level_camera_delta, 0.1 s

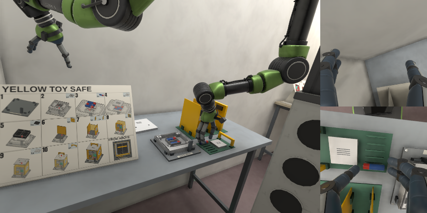R 264 374 693, 5 99 -9, -77 -2 -64, 56, tips 0 -37 146, 12 36 147, -12 36 147. L -454 71 712, -36 81 47, 93 35 11, 126, tips 0 75 145, 12 -74 147, -12 -74 147. Base. Camera 410, 3 32 95, 99 -11 0

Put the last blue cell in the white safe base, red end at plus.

R497513500500500500493t500502499i500498499m500498499 L500500500500500500500 B500500500
